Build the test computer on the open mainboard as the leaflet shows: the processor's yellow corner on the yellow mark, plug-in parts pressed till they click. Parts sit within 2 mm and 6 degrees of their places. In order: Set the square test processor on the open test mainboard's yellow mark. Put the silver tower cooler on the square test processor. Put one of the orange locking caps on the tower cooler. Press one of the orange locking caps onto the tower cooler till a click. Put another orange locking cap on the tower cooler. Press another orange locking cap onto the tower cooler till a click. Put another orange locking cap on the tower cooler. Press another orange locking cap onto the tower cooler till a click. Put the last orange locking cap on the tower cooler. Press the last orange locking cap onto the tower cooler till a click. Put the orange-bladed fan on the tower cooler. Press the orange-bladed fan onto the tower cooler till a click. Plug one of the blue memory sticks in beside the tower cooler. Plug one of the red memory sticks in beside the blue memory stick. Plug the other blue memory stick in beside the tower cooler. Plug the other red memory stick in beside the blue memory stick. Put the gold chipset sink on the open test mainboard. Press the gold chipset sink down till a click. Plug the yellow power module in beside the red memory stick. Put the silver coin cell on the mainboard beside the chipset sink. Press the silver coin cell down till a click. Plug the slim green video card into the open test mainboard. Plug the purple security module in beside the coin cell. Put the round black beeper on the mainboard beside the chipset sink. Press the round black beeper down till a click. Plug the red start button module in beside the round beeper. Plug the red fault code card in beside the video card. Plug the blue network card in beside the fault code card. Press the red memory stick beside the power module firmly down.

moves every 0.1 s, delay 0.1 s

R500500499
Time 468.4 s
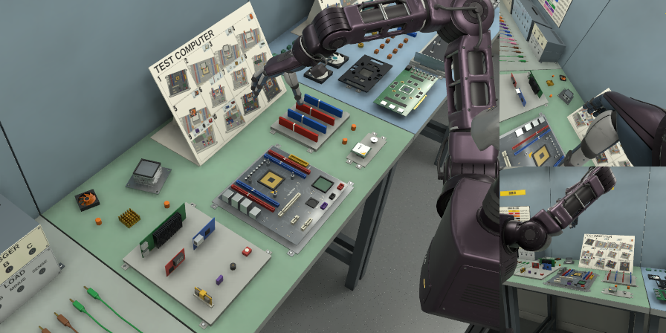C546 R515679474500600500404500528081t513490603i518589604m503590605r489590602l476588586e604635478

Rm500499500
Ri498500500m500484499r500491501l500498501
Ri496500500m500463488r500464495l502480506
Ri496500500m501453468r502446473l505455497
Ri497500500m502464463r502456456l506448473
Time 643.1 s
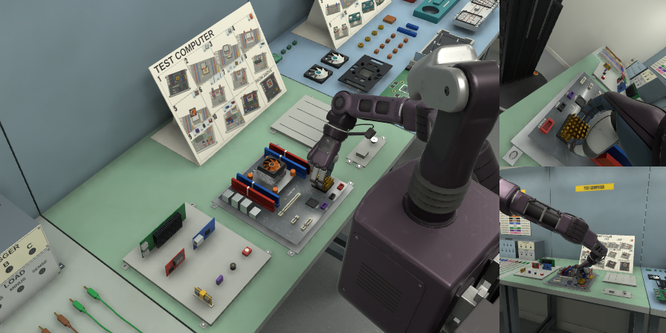C546 R548753482500600500438500421033t513516605i520562605m505562605r491536547l482535543e597681456

R497501499
R498501499t501519495m499492498
R500501500
R501501500
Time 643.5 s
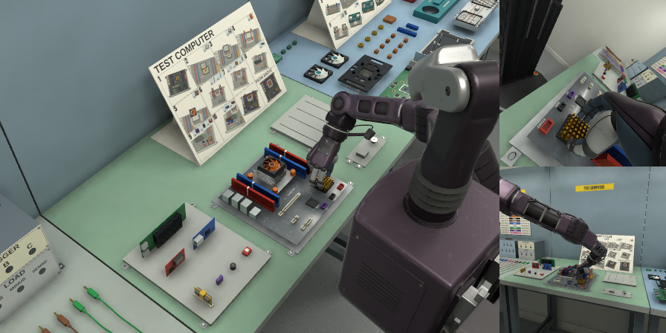C546 R548753482500600500438500421033t514516605i520561605m505561605r491536547l482535543e597681456

hold
hold
Rt500510498i500495499m500496499
Rt501500500i500499500m500499500
Rt500498500i500502500m500502500
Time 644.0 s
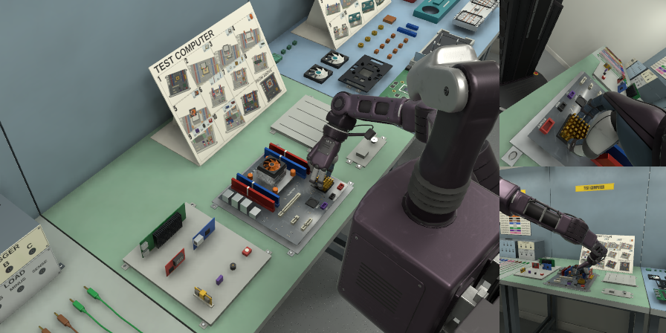C546 R548753482500600499438499421033t514516604i520562605m505562605r491536547l482535543e597681456

Rt500496500i500504500m500504500
Ri500504500m500504500
Rt500497500
Rr500500501l500500501
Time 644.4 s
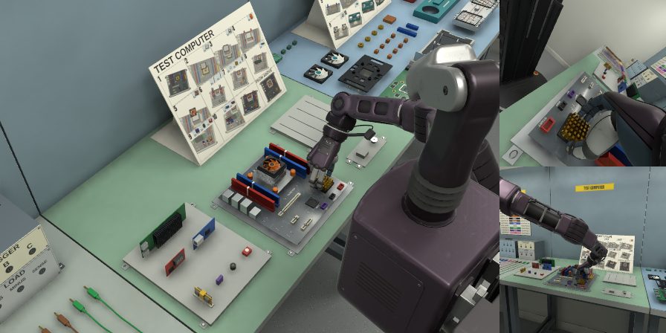C546 R548754482500600499438499421042t513512604i520566605m505566605r491536547l482535543e597681456

Rr500498505l500498505
R500497499t499500500r500499504l500499504
R500493498l500499502
R500490498r500500502l501499502
R500490498l501499502
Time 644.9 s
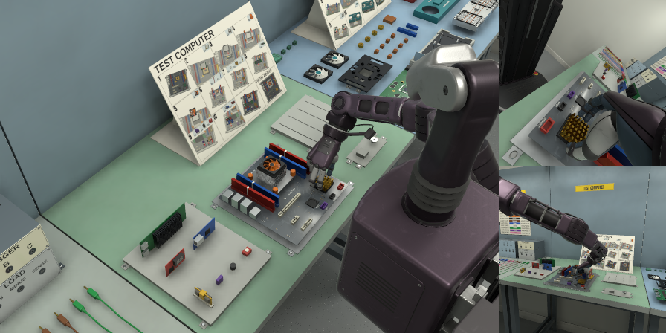C546 R548753482500600499438500421043t513511604i520566605m505567605r491535551l481533547e597681456

R500493498
Rr500500502l501500501
Rl500500501
Rr500500502
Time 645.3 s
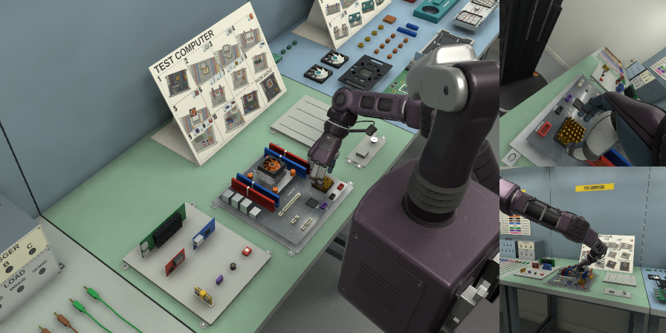C546 R548750482500600500438500421043t513511604i520566605m505567605r491534554l482532549e599679456

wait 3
Rt500511500i500490500m500490500
Rt500505500i500498500m500498500
Rt500504500i500496500m500497500
R500499499t500504500i500495500m500495500
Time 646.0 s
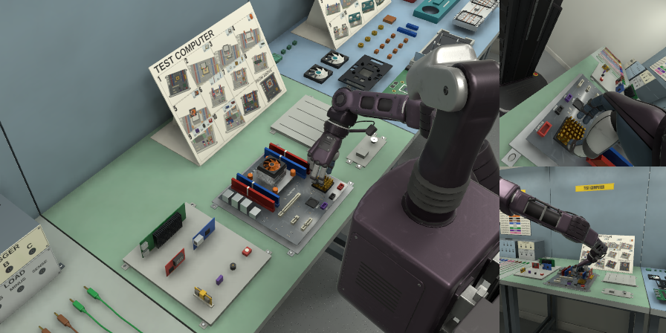C546 R548750482500600499438500421034t513515604i520562606m505562605r491534555l482532550e599680456

Ri500495500m500495500
Ri500495500m500495500
Rt500503500m500499500
Rt501509498i499494499m500496499r500500499l501501499
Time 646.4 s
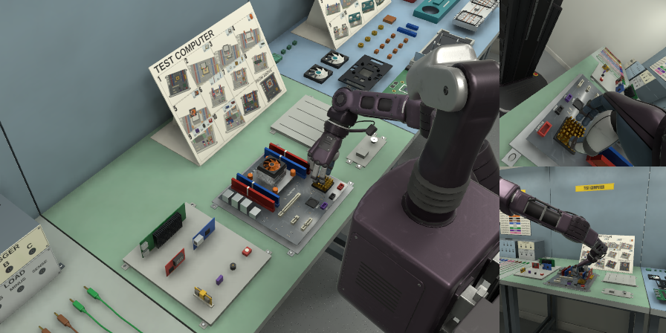C546 R548750482500600499438499421025t513520605i520557605m505558605r491534555l482532550e599679456

R500501499t500503499i500498499m500499499r500499500l501500500
R500504499t500499500i500501500m501500500
R499506499t499497501m500501501r500500501l500500501
R499506499m500501501
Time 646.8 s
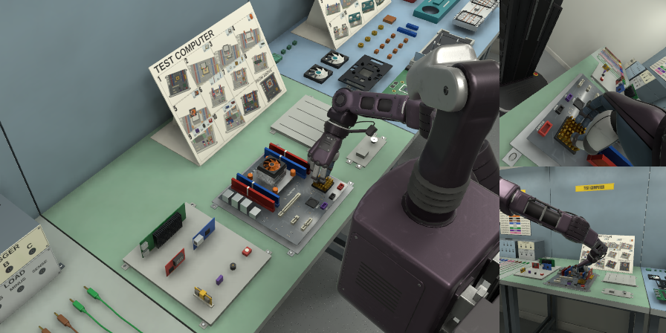C546 R548751482500600499438499421017t513525604i520554605m505555604r491534555l482533549e599680456

R499507499
R499510499t499498500
R499512499t499498501i500502501
R499515500i500503501
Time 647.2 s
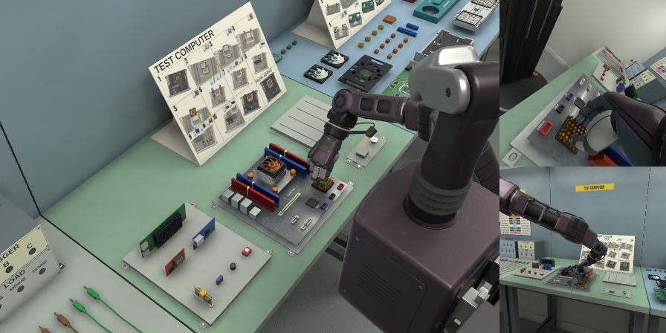C546 R548751482500600500438500421019t513524604i520555605m505556605r491534556l482533550e598681456

R499515500
hold
R499516500t499498501i500504501
hold
Rt499497501i500504501m500501501
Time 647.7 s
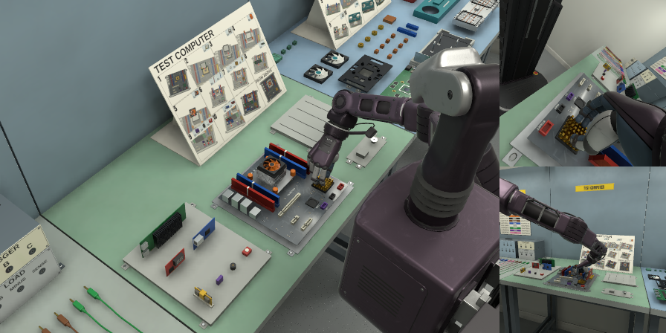C546 R548752482500600500438500422019t513524604i520555605m505556605r491534556l482533550e597681456

R499514500t499493501i500508501m501505501
R499508500t499492501i500509501m501506501
R500502499t499491501i500510501m501507501
R500497499t498490501i500510501
R498494497t499493501i500509501m500505501
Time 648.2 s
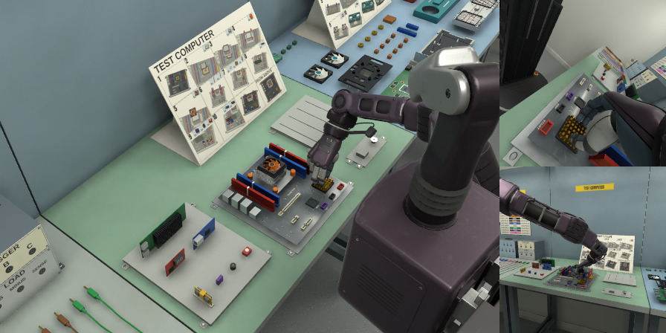C546 R548752482500600500438500421024t513522604i520558605m506558605r491534556l482533550e598681456

R490489488t500501500i500501500
R483486479t501504500i500496500m499499500
R473489468i500494500m499497500
R464494460e498499501
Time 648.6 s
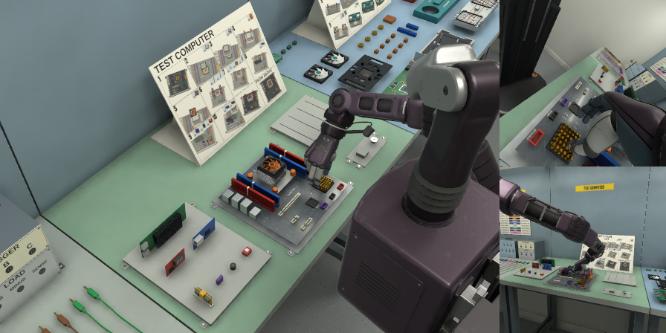C546 R545748478500600500438500421034t512517605i520564606m506563606r491534556l482533550e601679456

R460496454e494501501
R459496453e488504501
R458496452
R457496451
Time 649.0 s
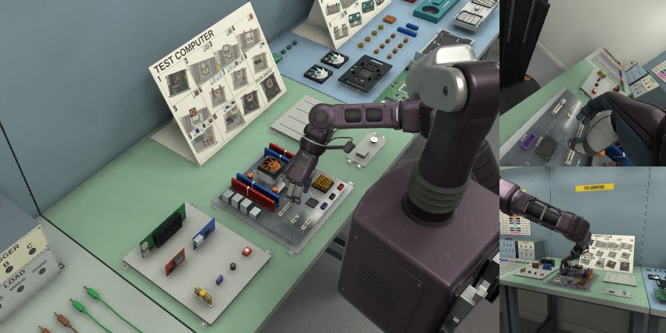C546 R532746463500600500438500421028t513519605i520560606m505560606r491534556l482533550e598680457

R458496452
R458496451
R458496451
R458496452e462508497
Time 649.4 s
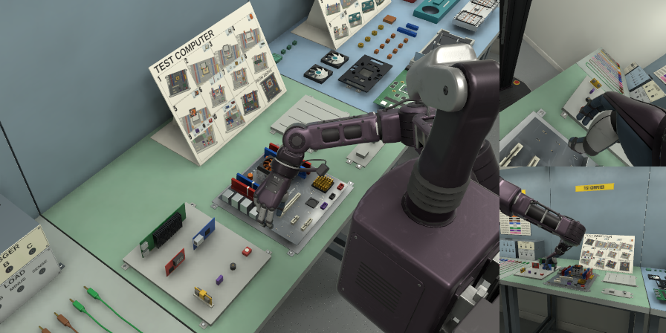C546 R512744441500600500438500421028t513519605i520560606m505560606r491534556l482533550e587684456

R458496453
R458496453
R458495452
R459496452501500500500
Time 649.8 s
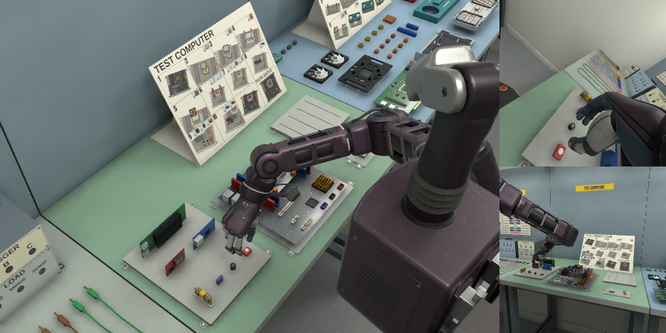C546 R494743421500600500438500421028t513519605i520560606m505560606r491534556l482533550e570688454

R461496455
R466498460
R476505472
R486512483
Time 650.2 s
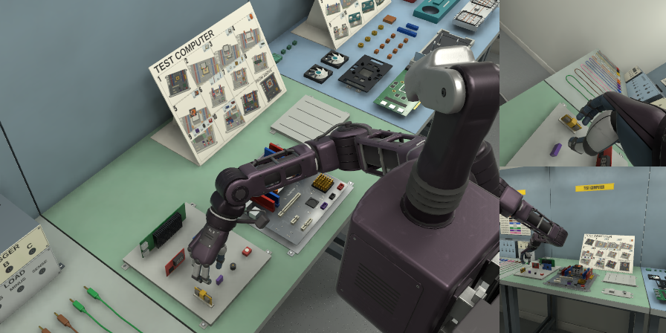C546 R478741403501600500438501421028t513519605i520560606m505560606r491534556l482533550e551691446

R494510492
hold
hold
hold
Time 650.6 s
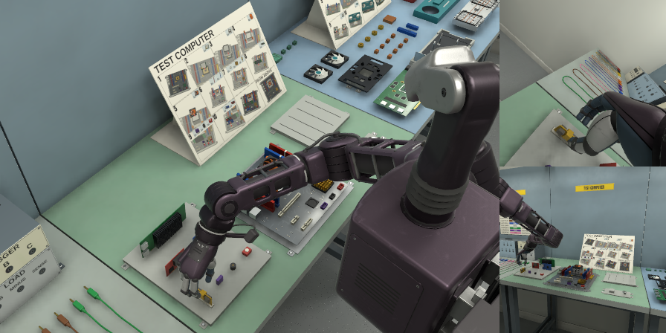C546 R474745399500600500438501421028t513519605i520560606m505560606r491534556l482533550e547693442

hold
hold
R500501499
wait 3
R500509499
